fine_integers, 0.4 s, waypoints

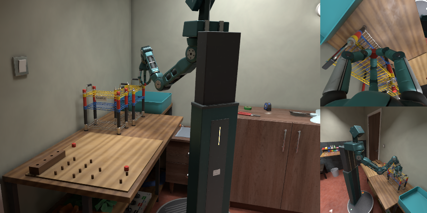R 565 119 279, 1 0 -100, -95 32 -1, 14, tips 0 -14 151, 13 8 151, -15 9 152. Base. Camera -1275 882 603, 87 -42 -24, -43 -90 2
56532,11885,27898,-18265,25453,-12,1443,0,-1440,15129,1306,754,15106,-1479,854,15177,0,0,0

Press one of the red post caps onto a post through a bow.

62502,11733,29902,-16846,26478,34,3882,-100,2064,12524,-2751,-1450,11097,2728,-1650,10769,30,0,-2
